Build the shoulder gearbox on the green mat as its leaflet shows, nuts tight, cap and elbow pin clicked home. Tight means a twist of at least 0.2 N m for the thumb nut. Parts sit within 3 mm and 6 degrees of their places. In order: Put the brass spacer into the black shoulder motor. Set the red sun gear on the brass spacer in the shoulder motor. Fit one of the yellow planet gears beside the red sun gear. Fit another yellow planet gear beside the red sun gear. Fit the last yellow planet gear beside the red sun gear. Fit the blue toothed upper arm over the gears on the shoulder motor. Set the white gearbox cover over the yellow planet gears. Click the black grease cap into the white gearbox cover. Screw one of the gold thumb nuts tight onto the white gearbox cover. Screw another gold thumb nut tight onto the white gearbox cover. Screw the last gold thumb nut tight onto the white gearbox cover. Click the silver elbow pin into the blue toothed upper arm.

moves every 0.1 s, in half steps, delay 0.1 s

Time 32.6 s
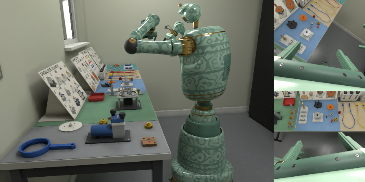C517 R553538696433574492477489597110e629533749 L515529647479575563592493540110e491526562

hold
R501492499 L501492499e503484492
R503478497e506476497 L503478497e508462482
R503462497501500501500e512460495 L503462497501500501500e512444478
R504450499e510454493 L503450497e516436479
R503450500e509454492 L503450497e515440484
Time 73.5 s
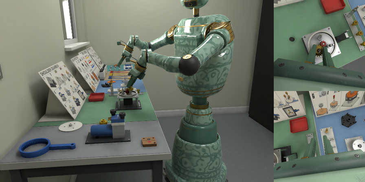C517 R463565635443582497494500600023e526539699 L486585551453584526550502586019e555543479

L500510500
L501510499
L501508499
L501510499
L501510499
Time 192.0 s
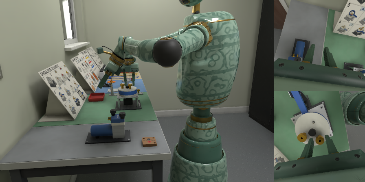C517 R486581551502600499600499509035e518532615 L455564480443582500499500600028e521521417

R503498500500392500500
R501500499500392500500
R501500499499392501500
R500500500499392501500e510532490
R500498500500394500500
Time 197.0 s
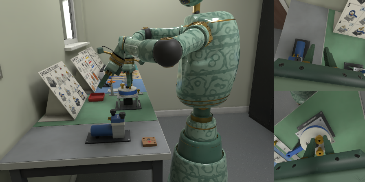C517 R486581550502600498462499407024e514510614 L455564480443582500499500600028e521521417

R498502507503602500500
R498502507503596500500
R498502507503558500500
R498502507503520500511
hold
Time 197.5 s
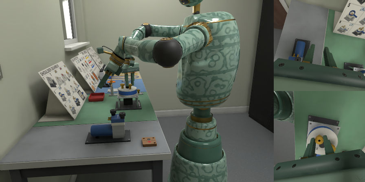C517 R486581550501600498409500458027e514504613 L455564480443582500499500600028e521521417

hold
hold
R503498497501492499500
R501498499500452500500
R500500500500412500500
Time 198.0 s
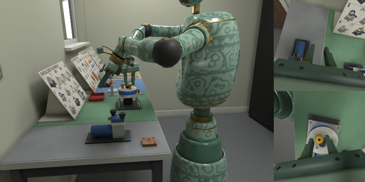C517 R486581551502600499412501452035e514504612 L455564480443582500499500600028e521521417

R501500501500396500500
R501500499499392499500
R501500499499392499500
R501500499499392501500
R501500499499392501500
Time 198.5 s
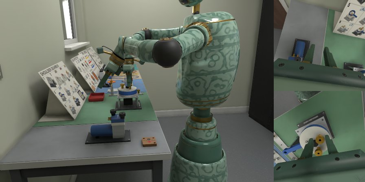C517 R486581551502600499493499400035e514512615 L455564480443582500499500600028e521521417

R503498500500392500500
R500498500500392500500e504536502
R500500500500392500500
R500500500500392500500
R501500499500392500500
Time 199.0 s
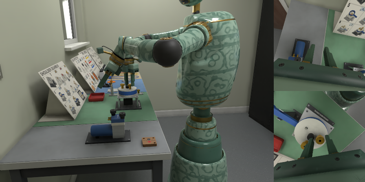C517 R486581551502600499583498444035e515521616 L455564480443582500499500600028e521521417

R501500499500392500500
R501500499500392500500
R503500500499392499500e507534499
R503498500497392500500
R500498500499392501500
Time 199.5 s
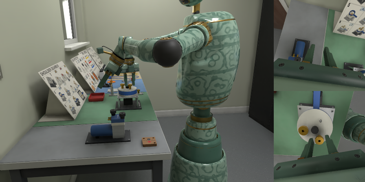C517 R486581551502600499590498543035e517529615 L455564480443582500499500600028e521521417

R500500500499392501500
R501500499500392500500e509532492
R501500499500392500500
R501500499499392501500
R500498500499392501500
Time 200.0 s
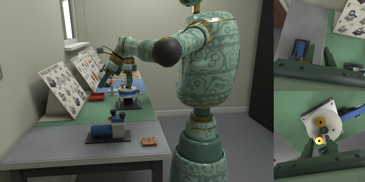C517 R486581551502600499508501600035e519537613 L455564480443582500499500600028e521521417

R500498500499392501500e509530489
R503500500500394500500
R503500500500394500500
R500498500499392501500e512530483
R500498500499392501500
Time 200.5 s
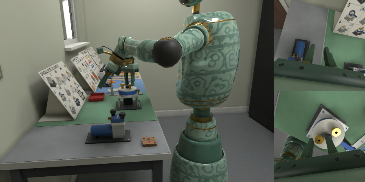C517 R486581551502600499419502558035e521544611 L455564480443582500499500600028e521521417

R501500499500400500500
R501500499500438500500
R500500500500478500500
R501500501
hold
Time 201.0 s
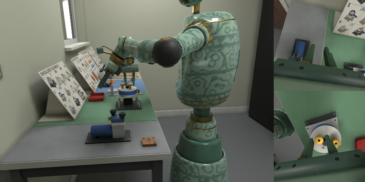C517 R486581551502600499400502502035e523549608 L455564480443582500499500600028e521521417

hold
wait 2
R503500500500500503465
hold
R501502501
hold
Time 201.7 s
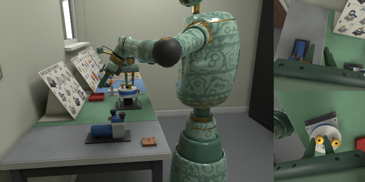C517 R486581551500600499400500503025e523549608 L455564480443582500499500600028e521521417

R501500501500508500500
R501502501500544500500e497494503
R501502501500582500500
R501502501501598499500
R501502501501602499500
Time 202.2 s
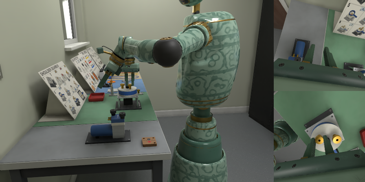C517 R486581551500600499406501534024e522547609 L455564480443582500499500600028e521521417

R501502501500602500500e492480512
R501502501500602500500
R501502501500602500500
R501502501500602500500
R501502501501602499500
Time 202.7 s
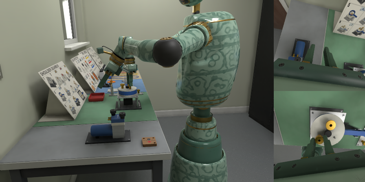C517 R486581551500600499476501597024e520540613 L455564480443582500499500600028e521521417

R501502501501602499500e493478507
R500502503501602499500
R500502503500600500500
R501502504500600500500
R501502504501602499500
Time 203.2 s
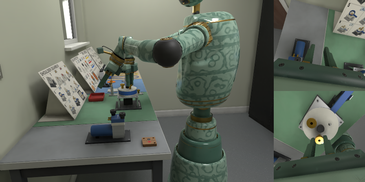C517 R486581551501600499567500575024e518533615 L455564480443582500499500600028e521521417

R501502504501602499500
R501502504503602500500e496478501
R501502504503602500500
R501502504501600499500
R501502504500600500500
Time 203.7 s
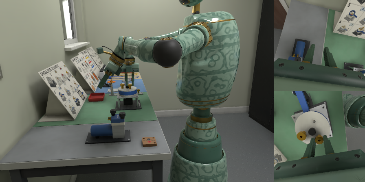C517 R486581550501600499599499487024e516526616 L455564480443582500499500600028e521521417

R501502504500602500500
R501504504501602499500
R501504504501602499500
R500504506501602499500
R500504506503600500500
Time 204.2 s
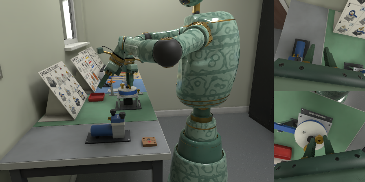C517 R486581550501600499545499411024e515518616 L455564480443582500499500600028e521521417

R500504506501600501500
R500504506501602501500
R501504507503602500500
R501504507503602500500
R501504507503600500500e502474496
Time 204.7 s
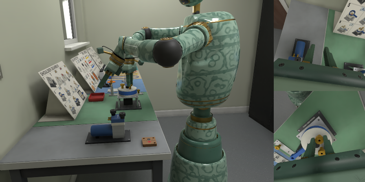C517 R486581550501600499451499413024e514509614 L455564480443582500499500600028e521521417

R501504507503594500500
R500504508501558499500
R500504508501520499511
hold
R501500501501492501500
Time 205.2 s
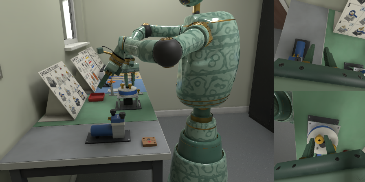C517 R486582551501600499408501460035e514504613 L455564480443582500499500600028e521521417

R503498497501452501500
R503498497500412500500
R500498500499394499500
R500500500500392500500
R500500500500392500500
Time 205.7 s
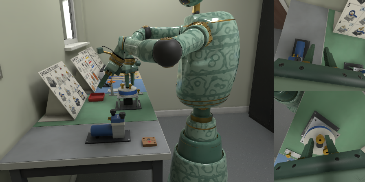C517 R486582551501600499443500418035e514509614 L455564480443582500499500600028e521521417

R501498499501392499500
R501498499500392500500e503536506
R501500499500392500500
R500500500500392500500
R501500499500392500500
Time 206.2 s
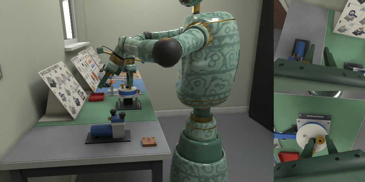C517 R486582551501600499551499414035e515519616 L455564480443582500499500600028e521521417

R501500499500392500500
R500500500500392500500e504534499
R501500501500392500500
R503500500500392500500
R501498499500392500500
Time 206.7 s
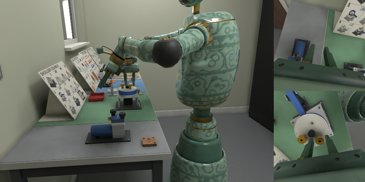C517 R486582551501600499600499490035e516526616 L455564480443582500499500600028e521521417

R500498500501392501500
R500500500501392501500e509532495
R501500499500392500500
R501500499499394499500
R501498499500392500500
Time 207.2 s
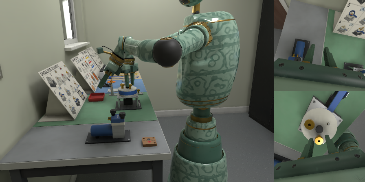C517 R486582551501600500550500587035e518535614 L455564480443582500499500600028e521521417

R501498499499392501500e509532492
R501500499499392501500
R501500501500392500500
R500498500500392500500e510526488
R500500500500392500500
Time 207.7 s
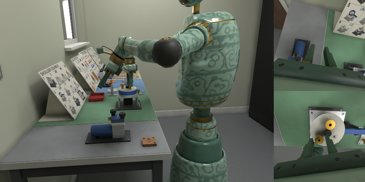C517 R486582551501600499451501587035e521543612 L455564480443582500499500600028e521521417

R500500500501392501500
R501498499500392500500e512530483
R503498500500400500500
R501500501500440500500
R500500500500480500500
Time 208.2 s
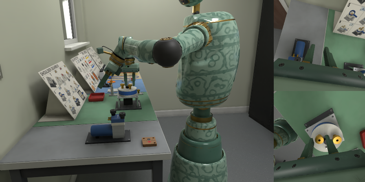C517 R486582551501600499401501514035e523549608 L455564480443582500499500600028e521521417

R501500499
hold
hold
hold
R501500501
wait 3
R501498501500500500465
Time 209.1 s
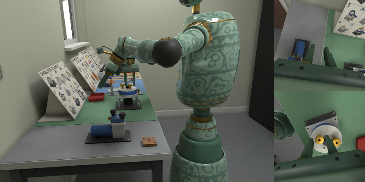C517 R486582551501600499400501506035e523549608 L455564480443582500499500600028e521521417

hold
hold
hold
R503500500500524500500
R503500500500568500500
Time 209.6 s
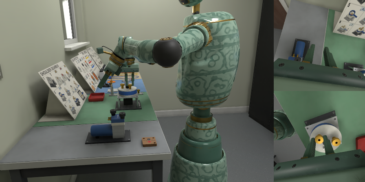C517 R486582551501600499400501508025e523549608 L455564480443582500499500600028e521521417

R503500500500598500500
R503500500500608500500e490476512
R501500501500608500500
R501500501500608500500
R501500501501608499500
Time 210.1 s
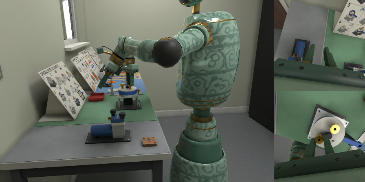C517 R486582551500600499447501585024e521543612 L455564480443582500499500600028e521521417

R500500503501608499500e491474508
R500500503500608500500
R500500503500608500500
R498502504500608500500
R500502506500608500500
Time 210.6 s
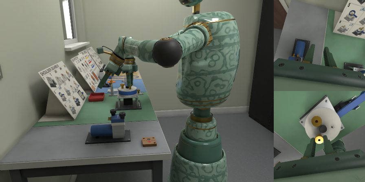C517 R486582550501600499546501589024e518536614 L455564480443582500499500600028e521521417

R500502506501608499500
R500502506501608499500e494474503
R501502507503608500500
R501502507503608500500
R501502507501610499500
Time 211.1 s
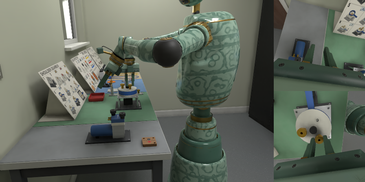C517 R486582550500600499600500495024e516526616 L455564480443582500499500600028e521521417

R503502509501610499500
R503502509501608499500
R503502509501606499500e497474503
R503502509501608499500e497476500
R504502507501608499500e497472497
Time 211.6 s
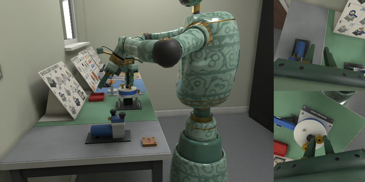C517 R486581550500600498556498417024e515520616 L455564480443582500499500600028e521521417

R504502507501608499500e497470497
R504502507501608499500
R504502507501608499500
R504502507501608499500
R504502507501608499500
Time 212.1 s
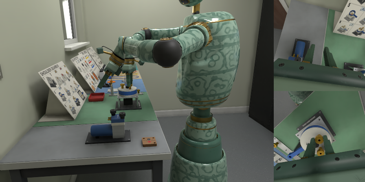C517 R486581550500600498456499410024e515511615 L455564480443582500499500600028e521521417

R504502507501606499500
R504502507501582499500
R503502509501540499500
R501502507501510499511
hold
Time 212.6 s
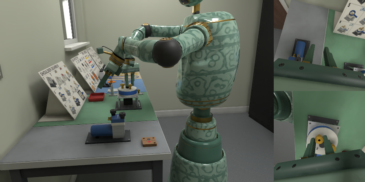C517 R486581550500600498409500459024e515504613 L455564480443582500499500600028e521521417

hold
hold
R501498499503474500500
R503498497501430499500
R503500500500402500500
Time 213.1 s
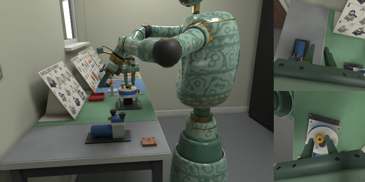C517 R486582551501600500416501445035e515505613 L455564480443582500499500600028e521521417

R501500501500394500500
R500498500500392500500
R500498497500392500500
R501500499500392500500e503538506
R500500500500392500500
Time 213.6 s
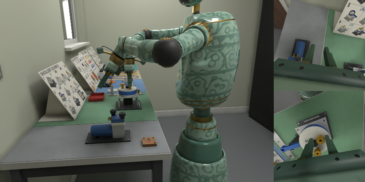C517 R486582551501600499503499400035e515513615 L455564480443582500499500600028e521521417

R500500500500392500500
R500500500500392500500
R501498499500394500500
R503498500500394500500e503532497
R503500500500392500500
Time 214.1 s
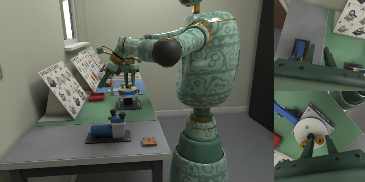C517 R486582551501600499587499452035e516522616 L455564480443582500499500600028e521521417

R500500500500392500500
R500500500501392501500
R501500499501392501500e506530495
R501498499500394500500
R501498499500394500500
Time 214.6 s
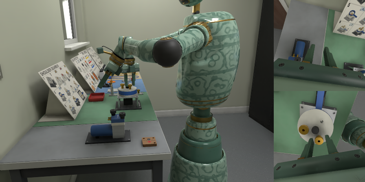C517 R486582551501600499586500551035e517530616 L455564480443582500499500600028e521521417

R501500499500392500500e507530493
R503500500500392500500
R501500501500418500500
R500498500500462500500
R500500500500490500500
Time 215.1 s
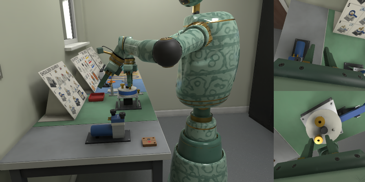C517 R486582551501600499516500599035e519537614 L455564480443582500499500600028e521521417

hold
hold
R501500499
R502502496500500503465
hold
R500500500
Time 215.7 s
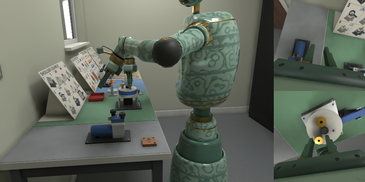C517 R486582551500600499514501599024e519537614 L455564480443582500499500600028e521521417

hold
R500500500500508500500
R500500500500542500500
R500500500500578500500
R500500500500594500500e496482504
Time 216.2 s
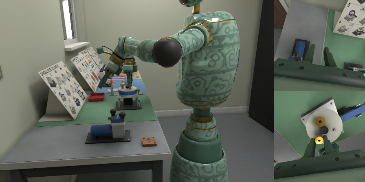C517 R486582551500600499535500593024e518535614 L455564480443582500499500600028e521521417

R500500500500596500500
R501500501500596500500
R501500501499596501500
R500500503499596501500
R500500503500596500500
